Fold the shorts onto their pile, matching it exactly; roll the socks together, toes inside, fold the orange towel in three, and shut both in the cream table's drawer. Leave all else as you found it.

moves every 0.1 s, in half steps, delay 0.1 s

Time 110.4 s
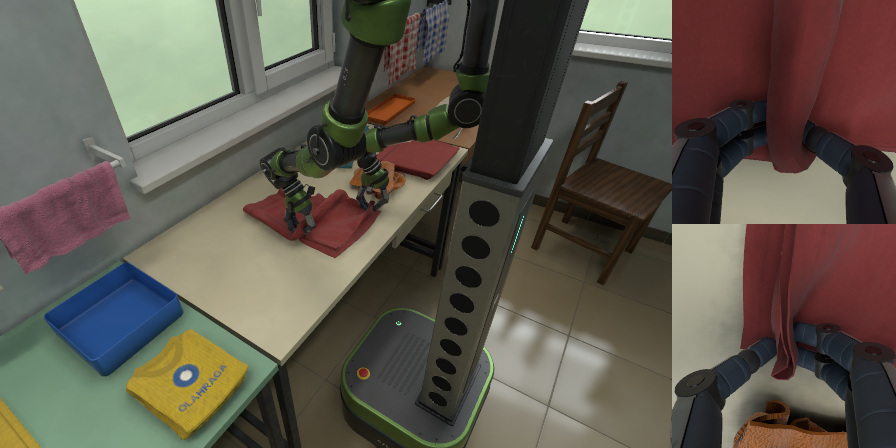C538 R520704530492600501402492520011t500486644i512514645m488514645e582608514 L463703497500600501583501444005t500510642i512488644m488488644e495602449

Rt500491502i500507502m500507502
R505504499t500491502i500508502m500508502
R507502500t500489501i500509501m500509501
R510500499t500489501i500509501m500510500
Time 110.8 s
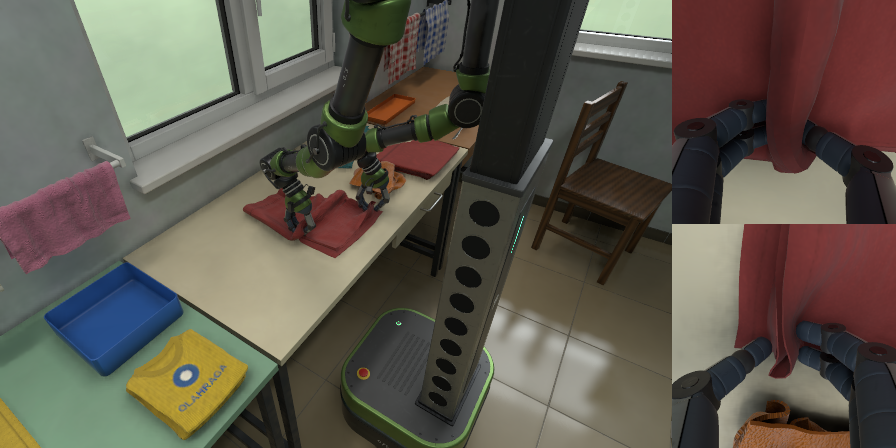C538 R521703529492600501402492520021t500481645i512519646m488519647e583608514 L463703497500600501583501444005t500510642i512488644m488488644e495602449

R511498497t500489501i500509501m500509500
R514494496t500489501i500509501m500509500
R514490496502504501500t500489500i500510500
R517484494502510504500i500507500m500501500
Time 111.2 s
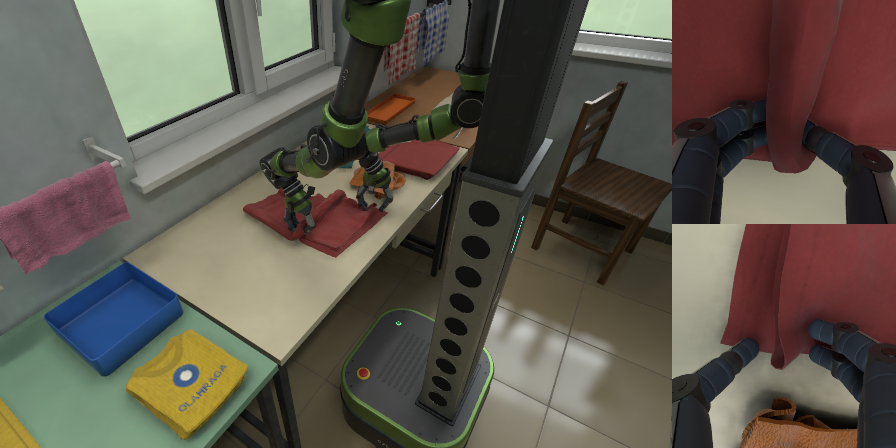C538 R522703529493600501402493520043t500469646i512529647m488529647e584608514 L463703497500600501583501444005t500510642i512488644m488488644e495602449

R521480491502516508500t500497500i500502500m500501500
R521476491503520511500t500502500i500498500
R516472493503522511500t500501500i500500499m500504500
R506468494505518512500
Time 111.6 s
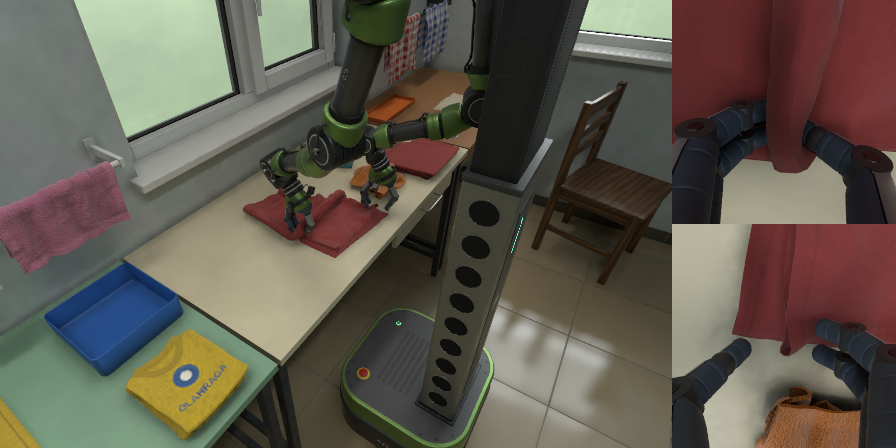C538 R526698528487599505406487532050t500465646i512532647m488531647e593607511 L463703497500600501583501444005t500510642i512488644m488488644e495602449

R496464495504516514500t500497500i500504500m500505500
R489462496505514515500i500504500m500504500
R481460496505514515500t500497500i500504500m500504500
R477462496508514514500t500496500i500504500m500504500
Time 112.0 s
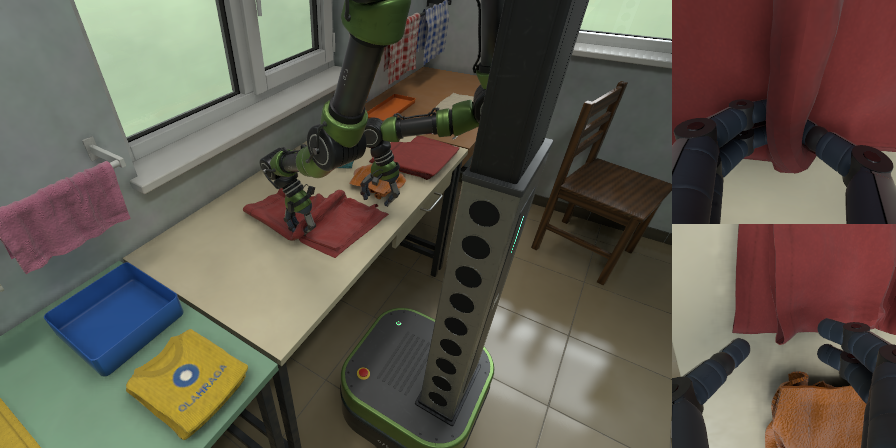C538 R524692527480597509411478540057t500462646i512536647m488536647e599606510 L463703497500600501583501444005t500510642i512488644m488488644e495602449

R474464497506514513500i500504500m500504500
R471472497505512512500t500495500i500505500m500505500
R465478501502510508500
R457482503502508504500t500495500i500505500m500506500
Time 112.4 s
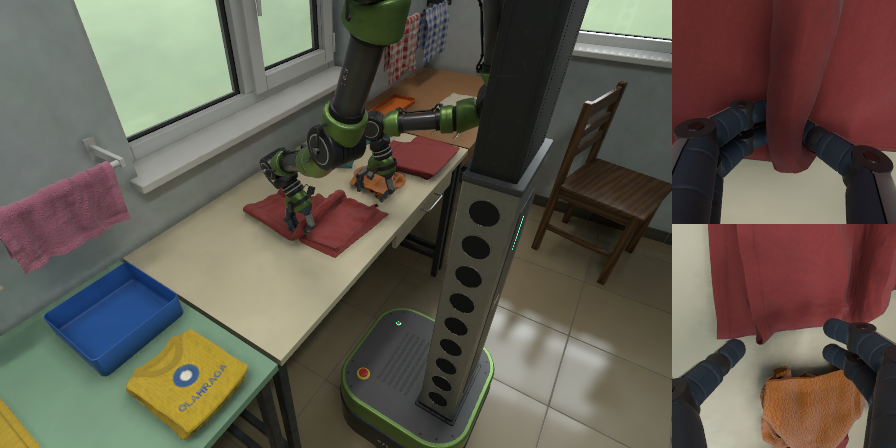C538 R519687527474596514416471545065t500458646i512540647m488540647e601605510 L463703497500600501583501444005t500510642i512488644m488488644e495602449

R450482506502508501500m500504500
R445486508500508500500t500495500i500506500m500506500
R441488510500508500500i500504500m500504500
R440490512500508500500t500494500i500506500m500506500
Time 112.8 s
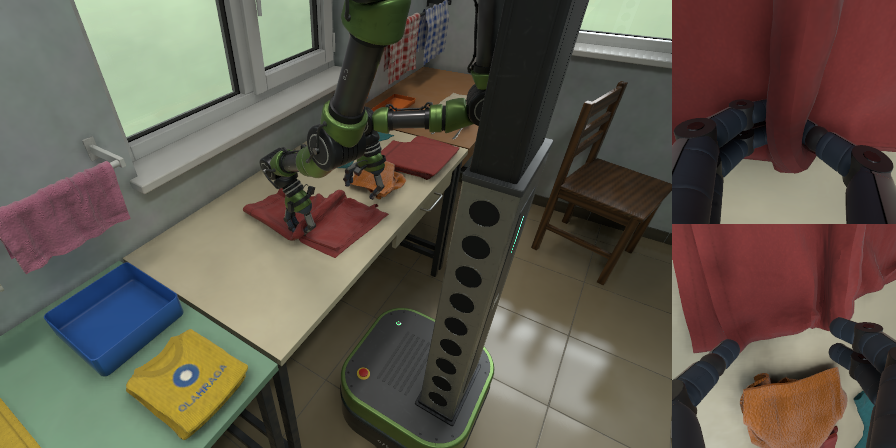C538 R509684529474595516419470550076t500453646i512546647m488546647e592607512 L463703497500600501583501444005t500510642i512488644m488488644e495602449

R443492516500506500500t500496500i500504500m500504500
R447500516496504495500t500495500i500505500m500504500
R451508518493502489500t500496500i500504500m500504500
R455516518490502485500
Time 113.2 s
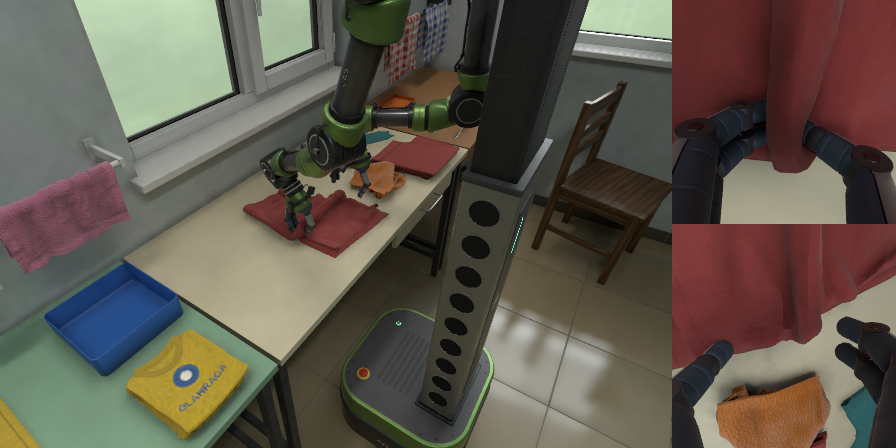C538 R499683532477596515420473553087t500448646i512551647m488551647e580608515 L463703497499600501583501444005t500510642i512488644m488488644e495602449

R461522517488500484500t500497500i500503500m500503500
R470522515491500488500
R480518511494500490500
R490510506
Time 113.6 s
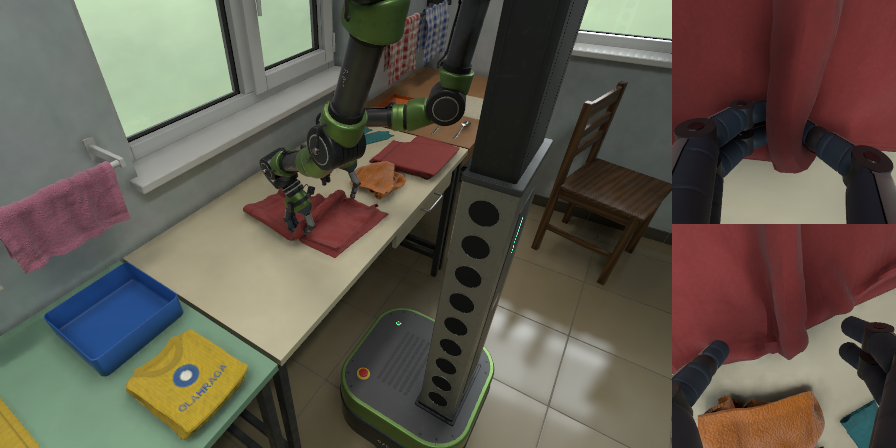C538 R493687535485598510418482555091t500445646i512554647m488553647e569608517 L463703497500600501583501444005t500510642i512488644m488488644e495602449

hold
hold
hold
R498500499498500499500t500501500i500499500m500499500
R498502499t500506500i500495500m500496500
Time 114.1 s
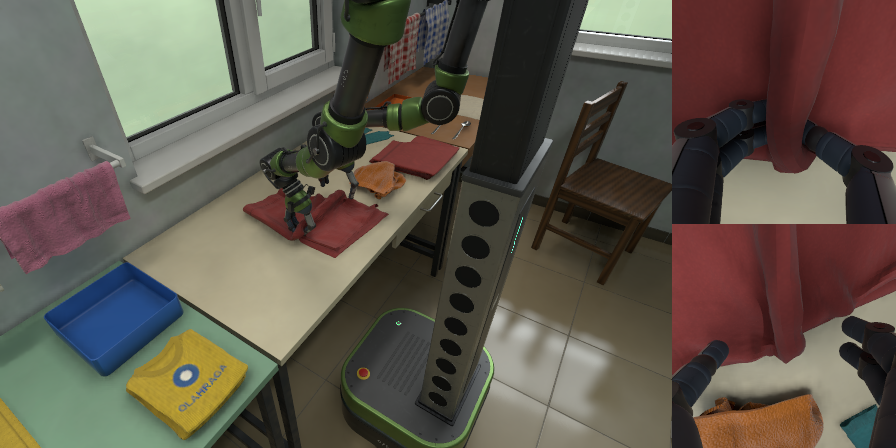C538 R492688535487599509418484555092t500445646i512554647m488554647e565608518 L463703497500600501583501444005t500510642i512488644m488488644e495602449

R496506500498500496500t500501500i500499500m500499500
R496508500498500496500t500509500i500493500m500493500
R494510499496500495500t500502500i500497500m500497500
R494512499496500495500t500505500i500495500m500496500
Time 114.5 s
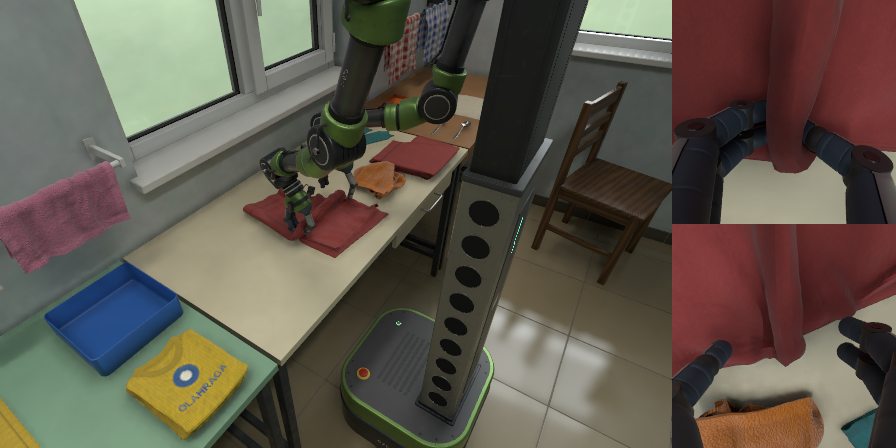C538 R491689535489599507417487555082t500450646i512550647m488550647e562607519 L463703497500600501583501444005t500510642i512488644m488488644e495602449

R496516500497500494500t500514499i500488500m500489500
R496518500497500494500t500504500i500495500m500496500
R497518498497500494500t500502500i500498500
R497520498496500495500t500499500i500499500m500498500
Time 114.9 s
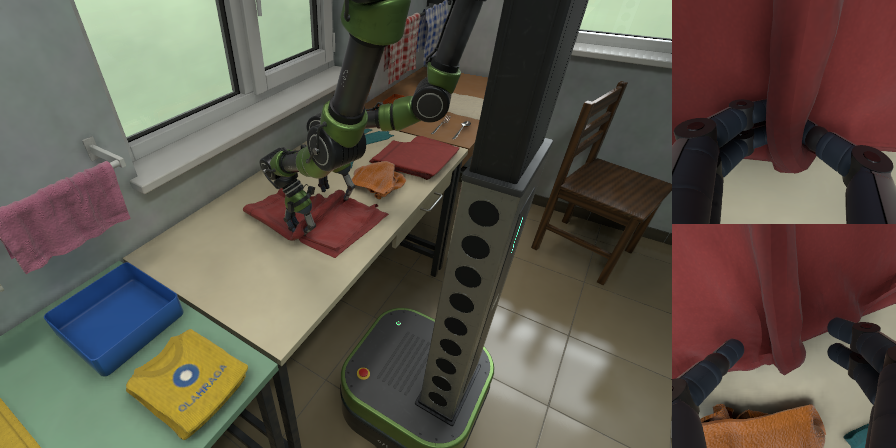C538 R490692535492600505417491555065t500460646i512541647m488542647e559606520 L463703497500600501583501444005t500510642i512488644m488488644e495602449

R498520499496500495500
R501522498498500496500t500503500i500496500m500496500
R499524497498500496500t500503500i500498500m500498500
R499528497498500496500t500510499i500493499m500493499
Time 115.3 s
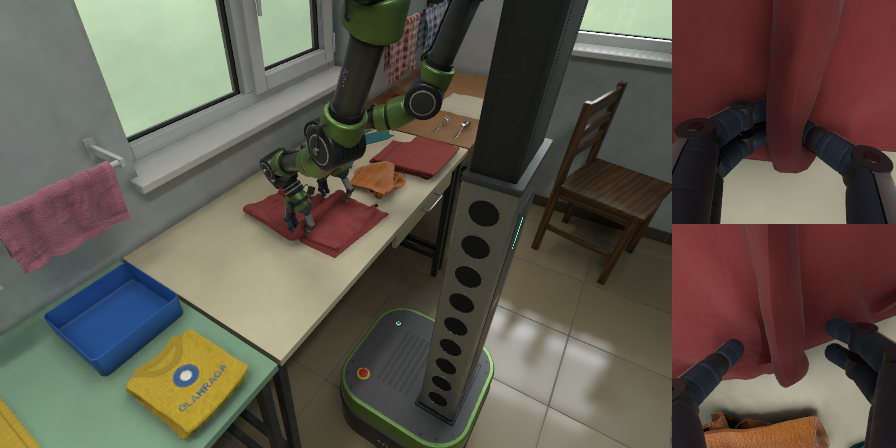C538 R490696535496600503417495555064t500459646i512540647m488540647e553605522 L463703497500600501583501444005t500510642i512488644m488488644e495602449

R498528499498500496500t500502500i500499500m500499500
R500526500t500509499i500492499m500492499
R501522498499500497500t500499500i500498500m500498500
R501516498
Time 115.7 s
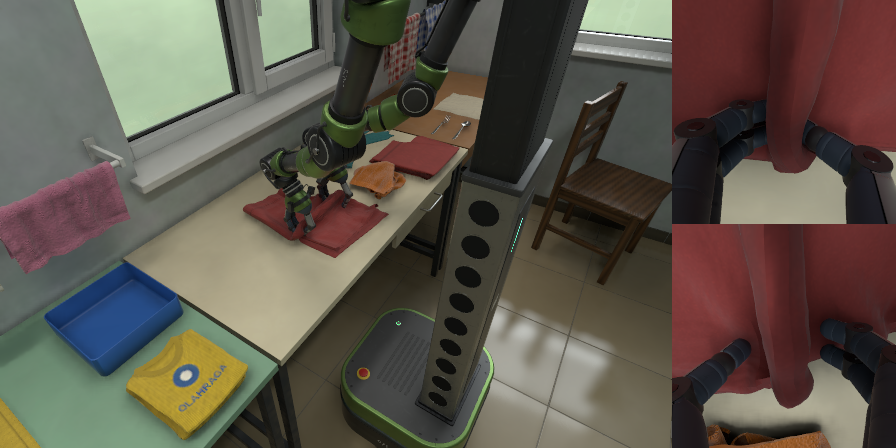C538 R490701535498600501417498555055t500464645i512537646m488537647e549604523 L463703497500600501583501444005t500510642i512488644m488488644e495602449

hold
R503504499
R503502499
hold
Rt500498501i500501501
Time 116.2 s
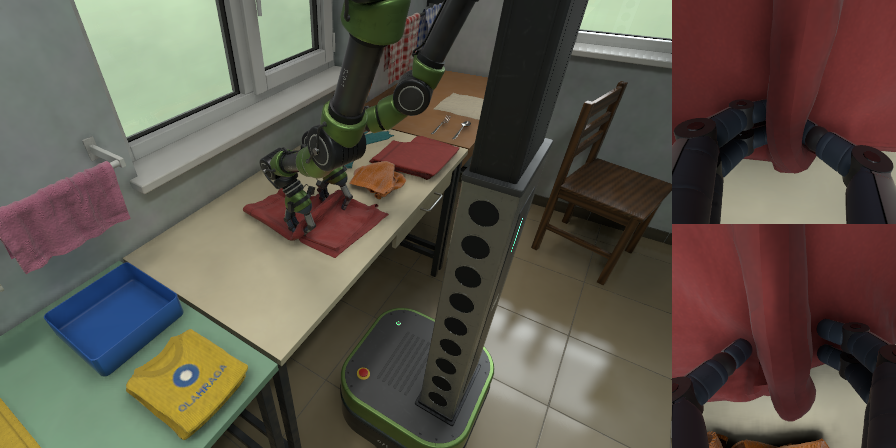C538 R489703535499600501417498555053t500465645i512534647m488535646e547603524 L463703497500600501583501444005t500510642i512488644m488488644e495602449

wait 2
Rt500499500
Rt500504499i500497499m500497500
Rt500508499i500493499m500494500
Rt500510498i500492498m500492499
Rt500511498i500491499m500491499
Rt500511498i500491499m500491499
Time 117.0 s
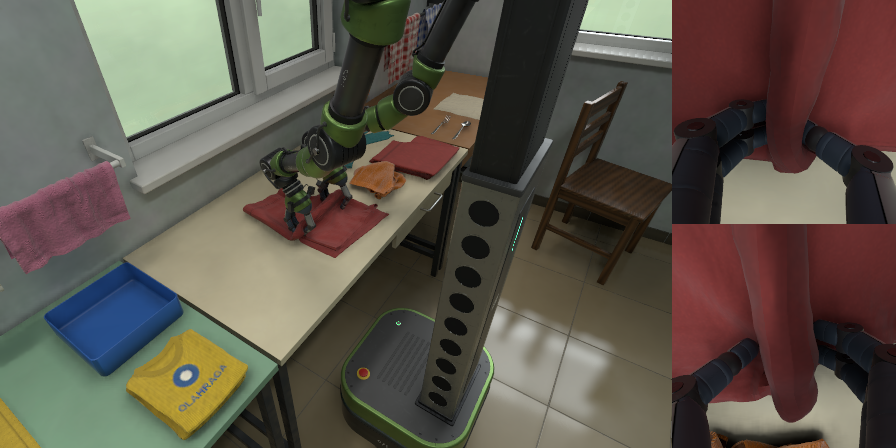C538 R490703535499600501417498556037t500474644i512527645m488528646e547603524 L463703497500600501583501444005t500510642i512488644m488488644e495602449

Rt500507499
Rt500503500i500496500
Rt500501501
Rt500499501i500500501m500499500
Rt500496502i500502501m500502501
Rt500500501i500499501m500499501
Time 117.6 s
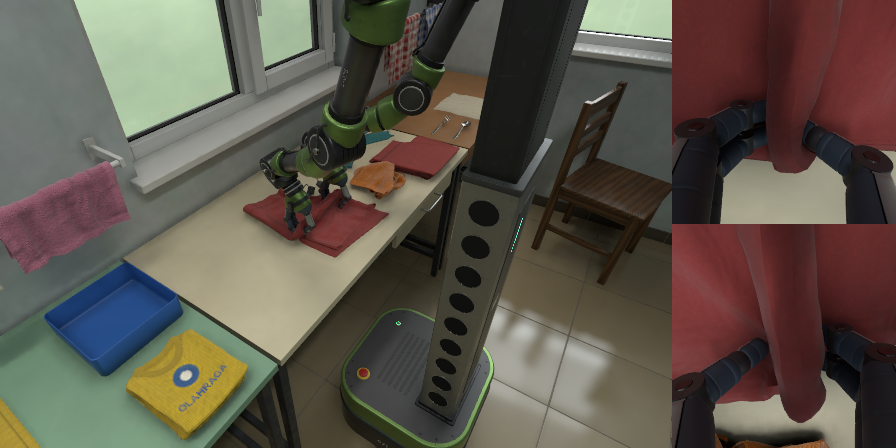C538 R490703535499600501417498555028t500478644i512523646m488523646e547603524 L463703497500600501583501444005t500510642i512488644m488488644e495602449

Rt500504499i500496499m500496499
Rt500511497i500491498m500491498
Rt500516494i500487496m500487496
Rt500518493i500485496m500485496
Rt500515494i500486496m500486496
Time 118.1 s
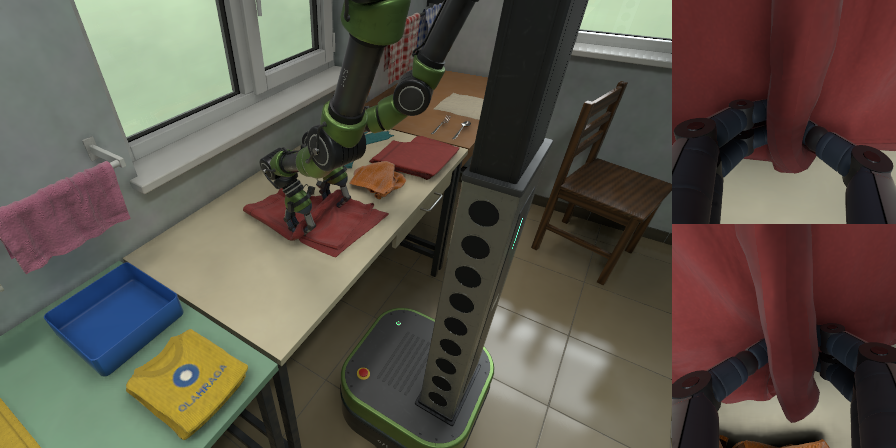C538 R490703535499600501417498555011t500488641i512515644m488515644e547603524 L463703497500600501583501444005t500510642i512488644m488488644e495602449

Rm500489497
Rt500515494i500487495m500488496
Ri500486495m500487495
Rt500517492i500485494m500486495
Rt500518491i500484494m500485494
Rt500519491m500484494
Ri500483493
hold
Rt500519490m500483493
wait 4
R501494498 L502498497501500503500
R501488498502500504500 L503490495
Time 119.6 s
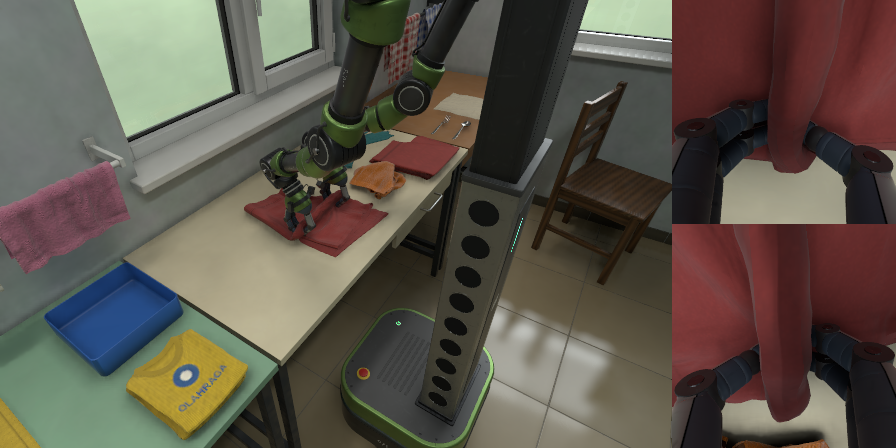C538 R490703535499600501417498556007t500489642i512513645m488513645e547603524 L463703497499600501583501444005t500510642i512488644m488488644e495602449

R501480498503500506500 L505482496503500506500
R503472499505500507500 L504472498505500507500
R503466499507500508500 L504464498506500510500
R502460501507500511500 L503460499507500511500i500516494
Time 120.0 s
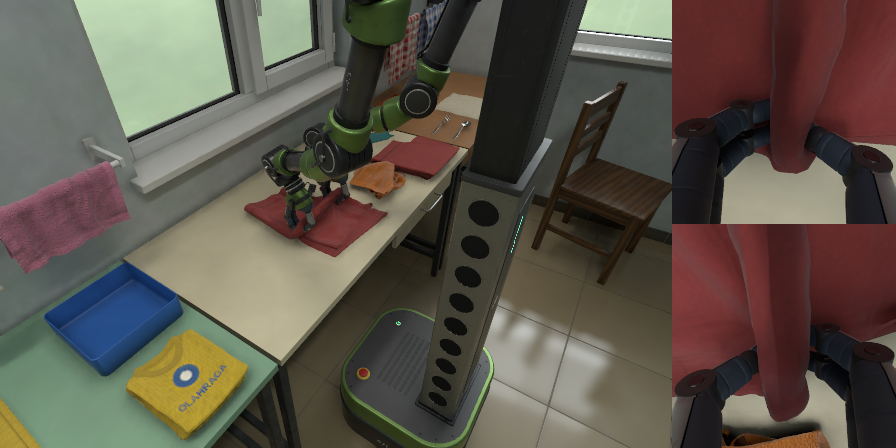C538 R489699535495600504417493555007t500489642i512513645m488513645e554605522 L463699497495600504583506444005t500510642i512488644m488489644e500605443

R500458500507500511500 L504460498507500511500
R501458498508500514500 L504460498509500512500
R503460499510500515500 L502460497510500515500t500481490i500516493m500515493
R503460499510500515500 L502460497512500516500
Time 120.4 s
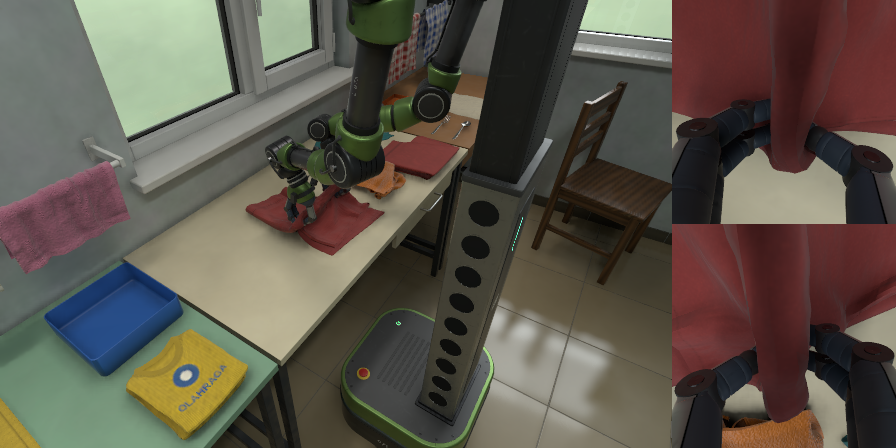C538 R489692535488599508418485555007t500489642i512513645m488513645e560607520 L463693497488599508582514445005t500510642i512489645m488489644e505607438

R503460499512500516500 L504460498511500518500
R503458499512500516500t500519490 L503462499511500518500
R504458498511500518500i500482492 L503462499511500518500
R503458499511500518500 L504464498510500515500
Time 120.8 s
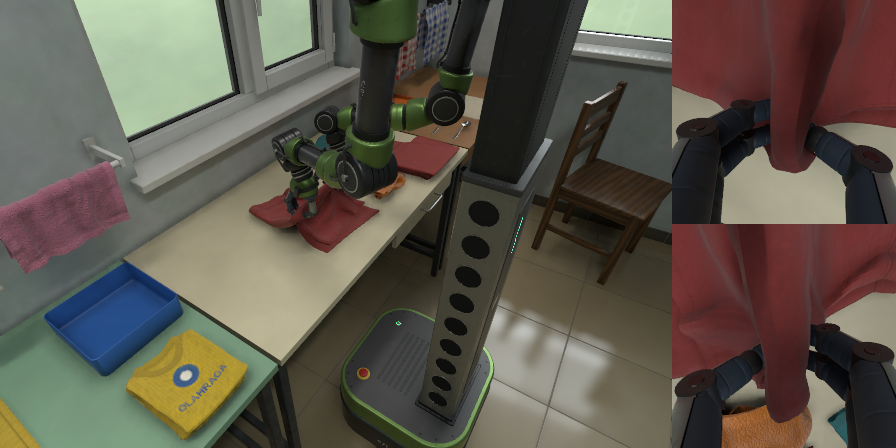C538 R489684535477596516420472553007t500490642i512513645m488513645e571608517 L463685497476596516580528446005t500510642i512488645m488489644e512608429

R503462499510500515500 L504466498510500515500
R503466499510500515500 L503470499510500515500m500516493
R503472499507500511500 L501476498507500511500
R503478499506500510500 L501482498507500508500
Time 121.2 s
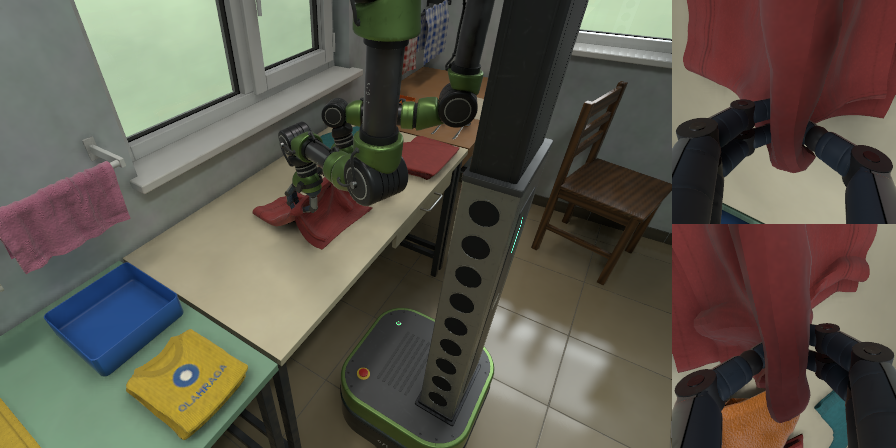C538 R489678535468592521423462551007t500490642i512513645m488513645e577608515 L463679497468592521577538448005t500510642i512488645m488488645e516608423

L501488498
hold
hold
hold
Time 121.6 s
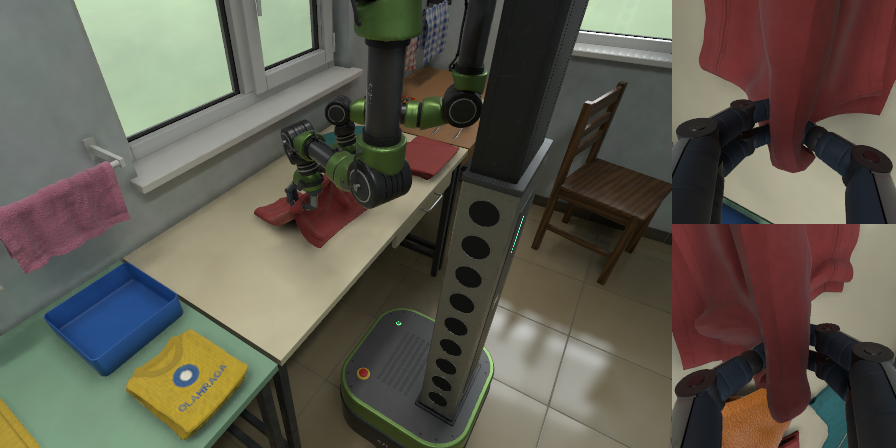C538 R489676536466591523424459551007t500490642i512514645m488514645e579608515 L463678497467591523576540449005t500510642i512488645m488489645e517608422

R503498499
hold
hold
L502500497
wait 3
R501490498502500504500 L503490499501500503500
R503480499505500507500 L503478499503500506500
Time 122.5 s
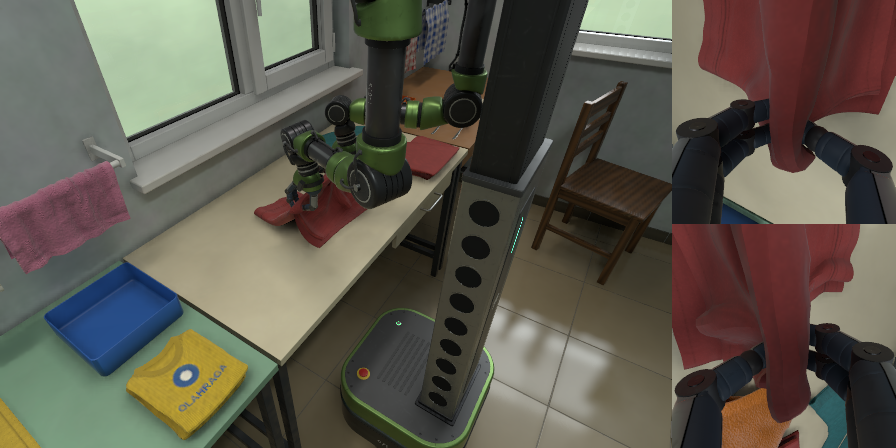C538 R489676536466591522424459551007t500490642i512514645m488514645e579608515 L463678496467591523576540449005t500510642i512488645m488489645e517608422

R503466499507500511500 L504466498506500513500
R503458499510500515500 L502456497510500515500
R503448499512500519500 L502446497512500519500
R503444499514500520500 L501440498513500521500
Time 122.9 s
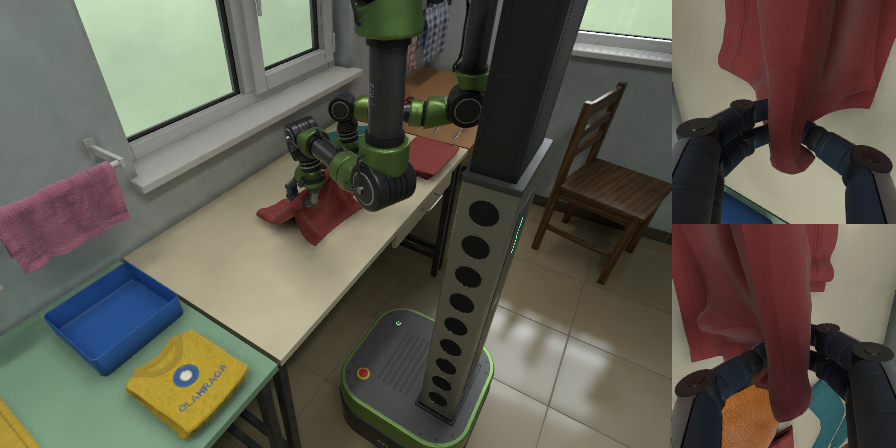C538 R489671536461588526427453549007t500490642i512514645m488514645e583608514 L463673496461588526573547451004t500510642i512488645m488488645e519608418

R502440501515500522500 L500436500515500522500
R500440500515500522500 L500436500515500522500
R500442500513500521500 L498438499513500521500
R499442502512500519500 L498438499512500519500
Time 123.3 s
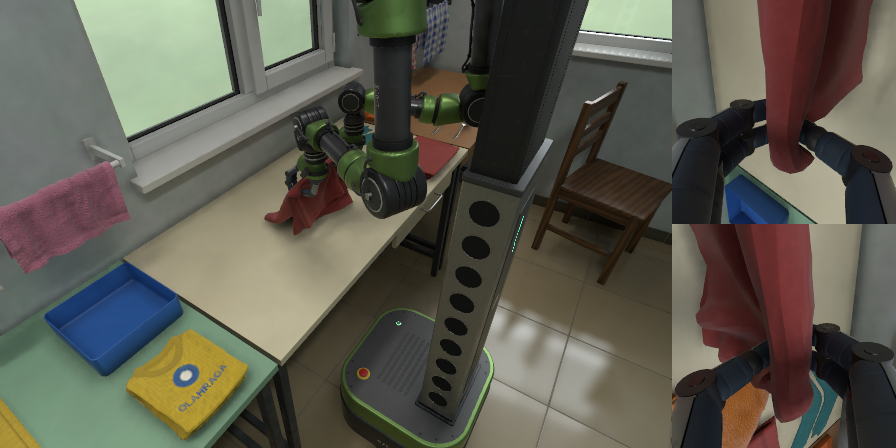C538 R489661536450580534434440545007t500490641i512514646m488514646e591607513 L463661497450580534566560455004t500510642i512488645m488488645e523607412

R499442502511500518500 L497436501511500518500
R498440503512500516500 L497436501512500516500i500517492
R498440503510500515500 L496436502510500515500
R495440504510500515500 L494438503508500514500
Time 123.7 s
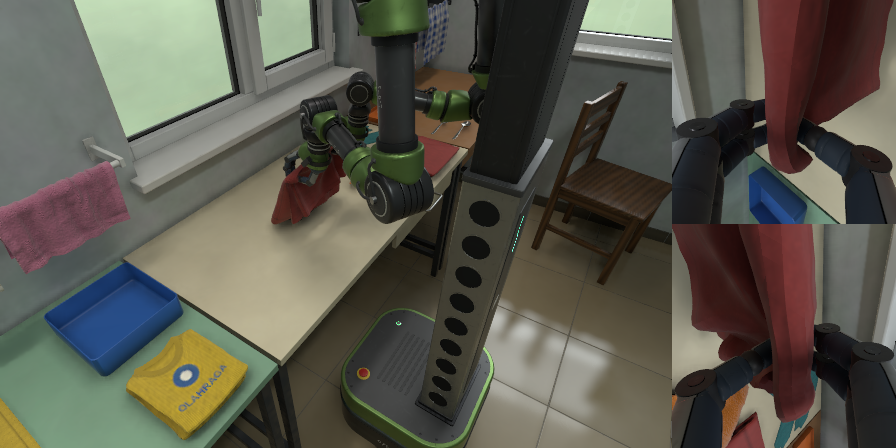C538 R488650537442571539441430540006t500491641i512514646m488514646e596606513 L462650497442571539559570460004t500509641i512488645m488488645e525606407

R494440506509500512500 L494438503508500514500
R494442506509500512500 L493438505508500514500t500482491
R494446506509500512500 L491442504508500514500
R494452506509500512500 L491448504507500511500
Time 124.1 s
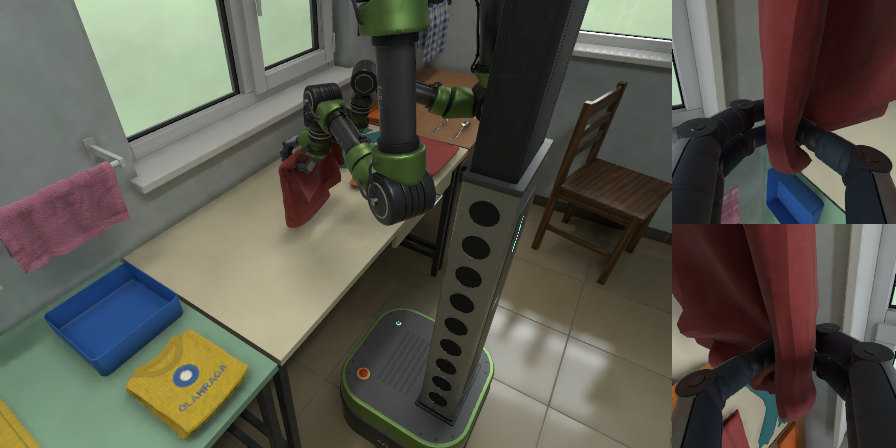C538 R487639538436564543447423536006t500491641i512514646m488514646e597606514 L461638498436564543553577464004t500509641i512487645m488488645e525606405

R495460504506500510500 L494458503507498508500i500518492
R495470504505500507500 L495466501505498507500
R499482502 L497480501
hold
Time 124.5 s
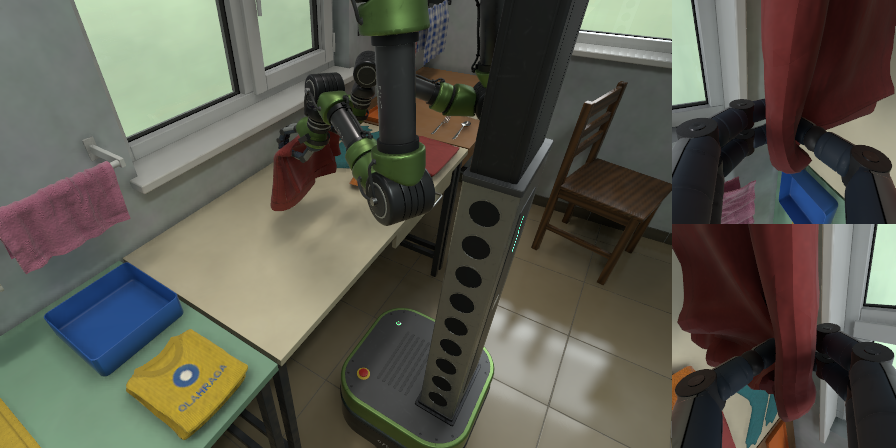C538 R485632539432558545452419533006t500491641i512514646m488515646e598606514 L459630499433559545549581467004t500509641i512487646m488488645e525606405

Rt500517492
hold
hold
hold
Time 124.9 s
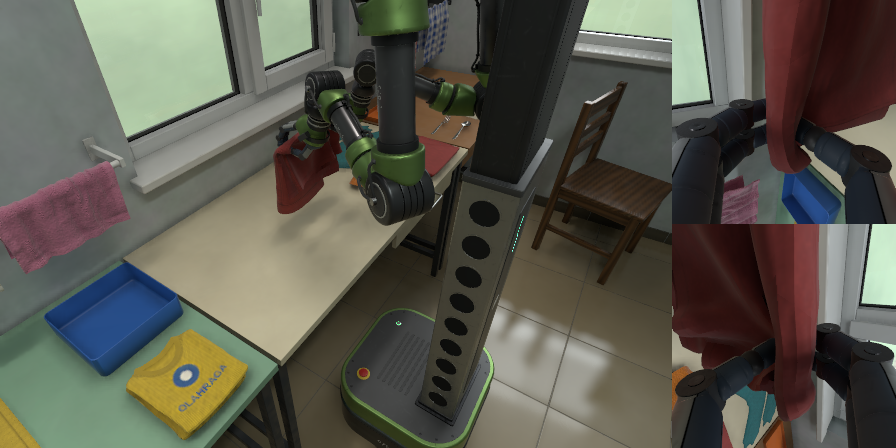C538 R485631539432558545452418532006t500491641i512514646m488515646e598606514 L459629499432558545548582468004t500509641i512487646m488488645e525606405

hold
hold
hold
hold
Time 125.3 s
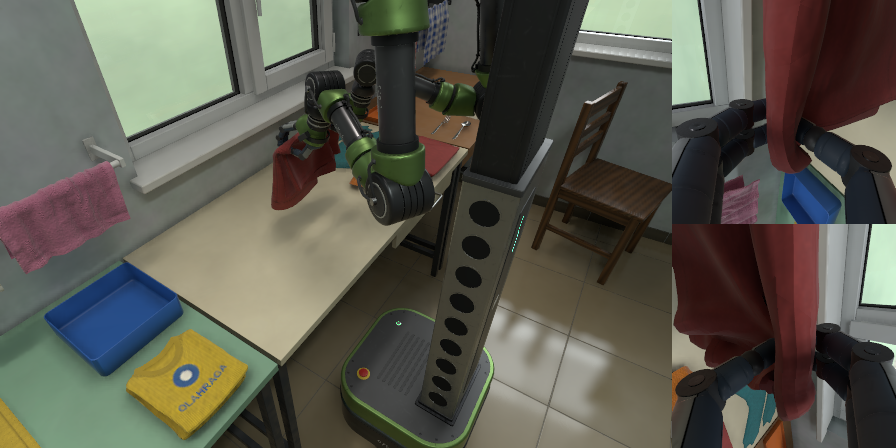C538 R485631539432558545452418532006t500491641i512514646m488515646e598606514 L459629499432558545548582468004t500509641i512487646m488488645e525606405

hold
hold
hold
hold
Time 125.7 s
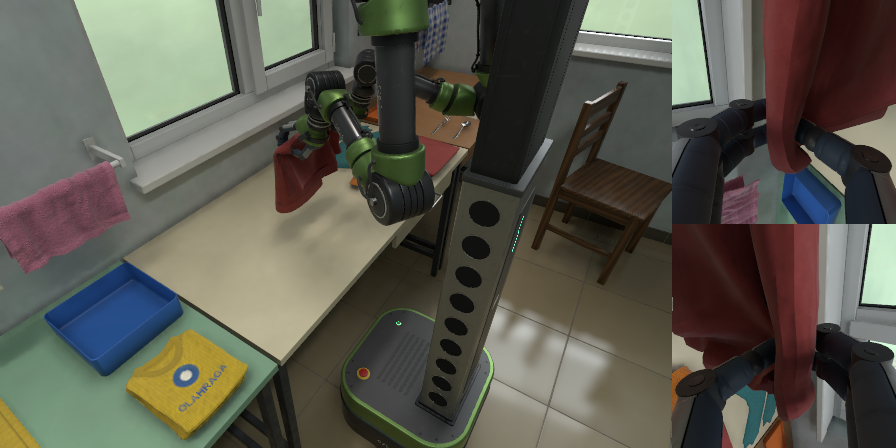C538 R485631539432558545452418532006t500491641i512514646m488515646e598606514 L459629499432558545548582468004t500509641i512487646m488488645e525606405

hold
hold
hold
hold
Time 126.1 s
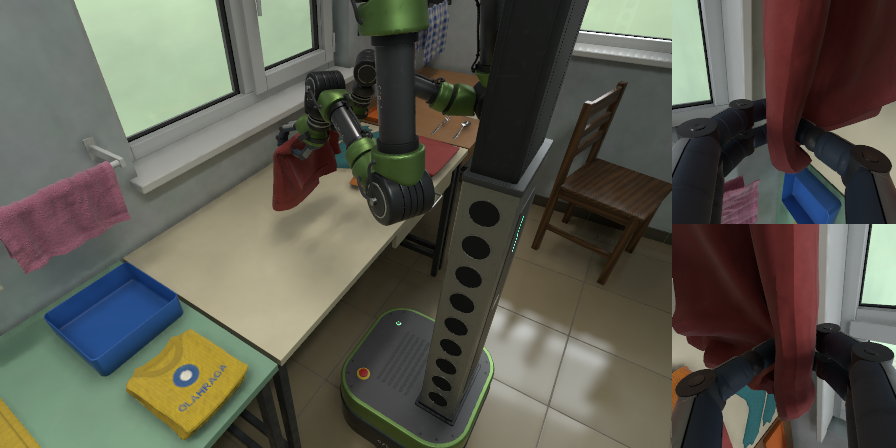C538 R485631539432558545452418532006t500491641i512514646m488515646e598606514 L459629499432558545548582468004t500509641i512487646m488488645e525606405

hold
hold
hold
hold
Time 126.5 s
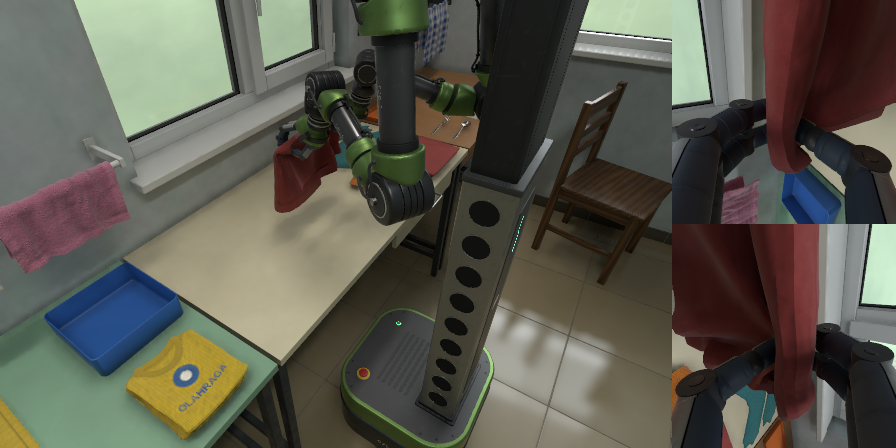C538 R485631539432558545452418532006t500491641i512514646m488515646e598606514 L459629499432558545548582468004t500509641i512487646m488488645e525606405

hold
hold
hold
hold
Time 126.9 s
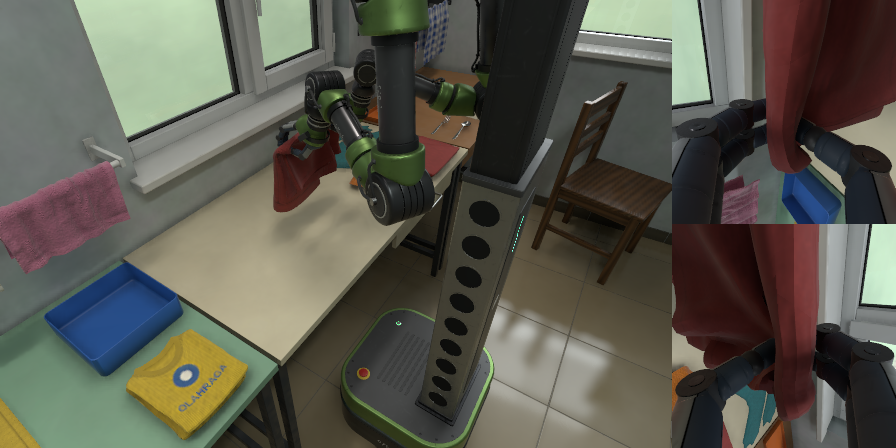C538 R485631539432558545452418532006t500491641i512514646m488515646e598606514 L459629499432558545548582468004t500509641i512487646m488488645e525606405

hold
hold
B499497500
B498491500
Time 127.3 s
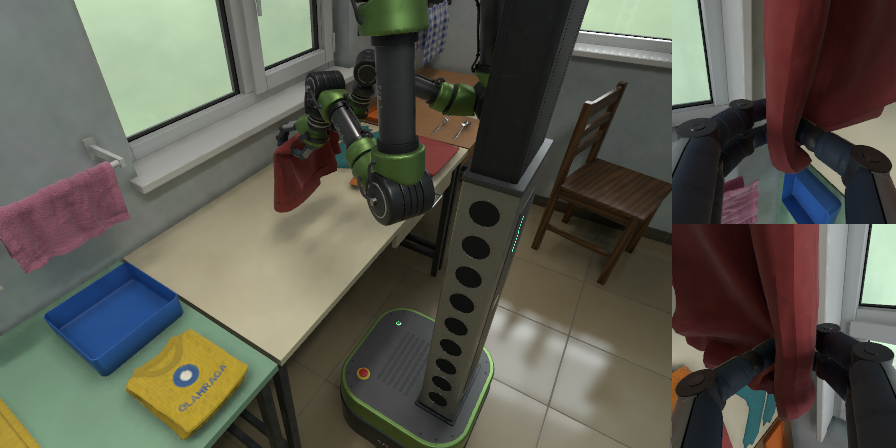C538 R485631539432558545452418532006t500491641i512514646m488515646e598606514 L459629499432558545548582468004t500509641i512487646m488488645e525606405

B496483500
B494475500
B492469500
B491463500
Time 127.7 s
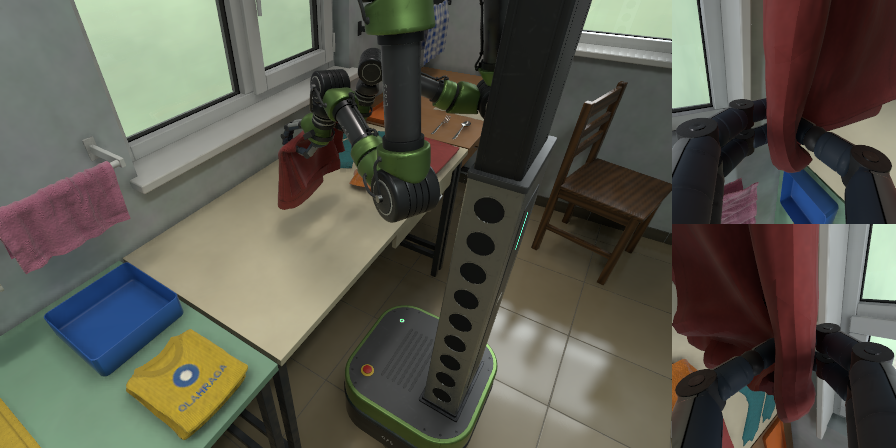C538 R491631544432558546452418532006t500491641i512514646m488515646e606606521 L465629504432558545548582468004t500509641i512487646m488488645e533606412

B490457500
B489451500
B488447500
B486443500
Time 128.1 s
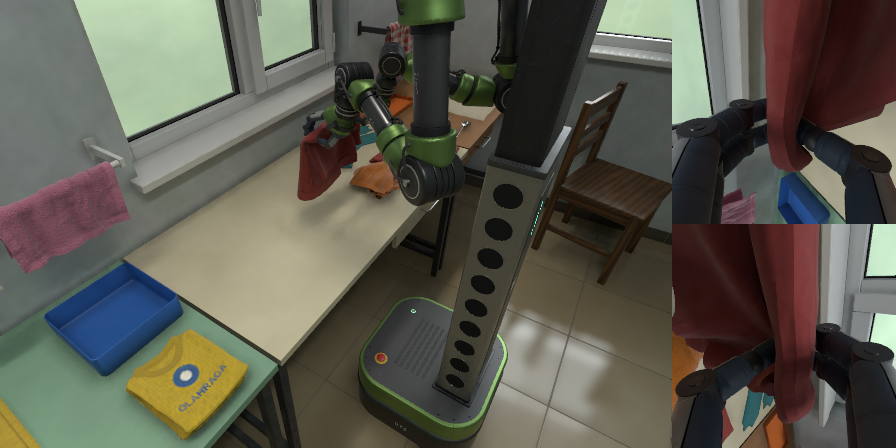C538 R504631556432558546452418532006t500491641i512514646m488515646e617606532 L478629516432558545548582468004t500509641i512487646m488488645e544606423

B485439500
B485436501
B485434501
B484433500
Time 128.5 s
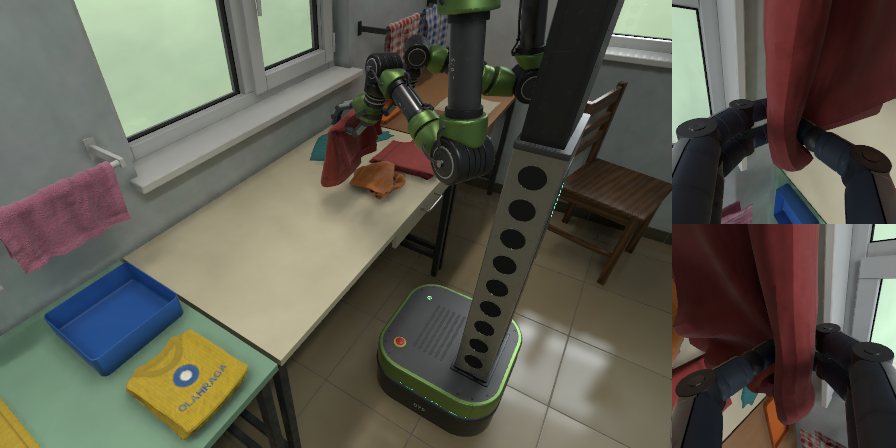C538 R524631575432558545452418532006t500491641i512514646m488515646e637606550 L498629535432558545548582468004t500509641i512487646m488488645e564606441

B484432500
B484433500
B484434500
B485436500
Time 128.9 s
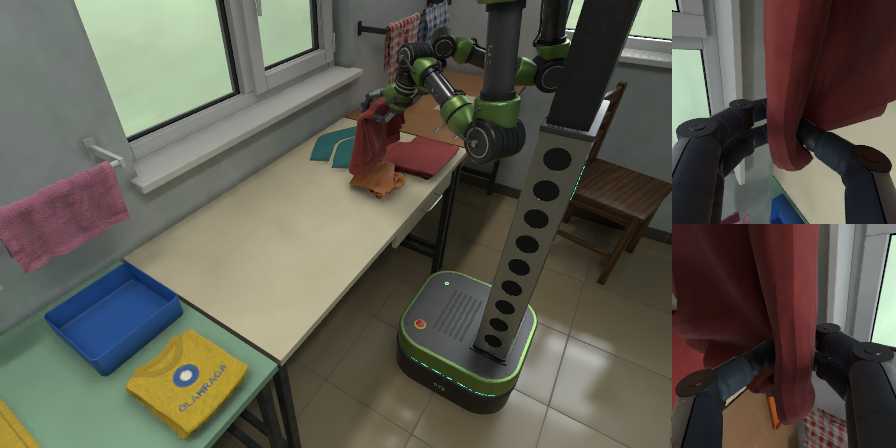C538 R547631596432558545452418532006t500491641i512514646m488515646e660606571 L520629556432558545548582468004t500509641i512487646m488488645e587606462

B486439500
B486442500
B487446500
B488451500
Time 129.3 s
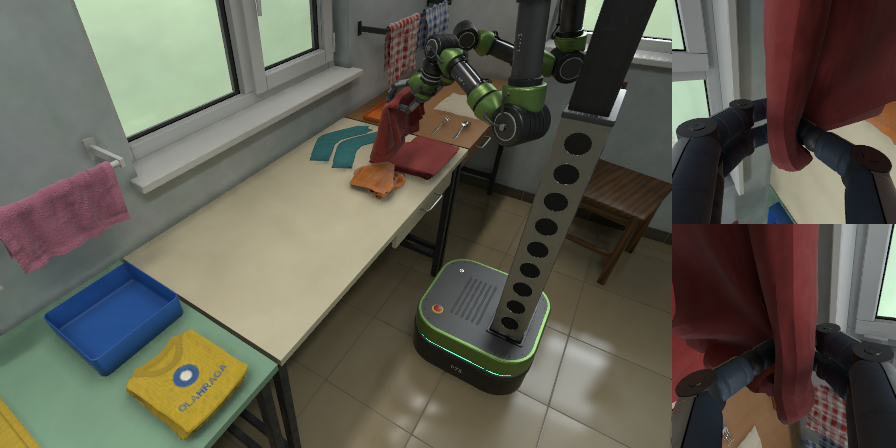C538 R570631617432558545452418532006t500491641i512514646m488515646e685606594 L543629578432558545548582468004t500509641i512487646m488488645e612606485

B490456500
B491462500
B493469500
B494475500
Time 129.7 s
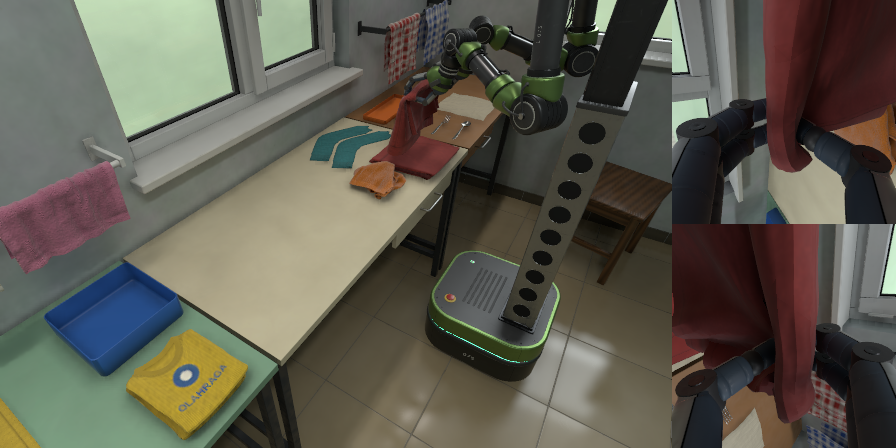C538 R584631630432558545452418532006t500491641i512514646m488515646e697606607 L558629591432558545548582468004t500509641i512487646m488488645e624606497

B496482500
B497489500
hold
hold
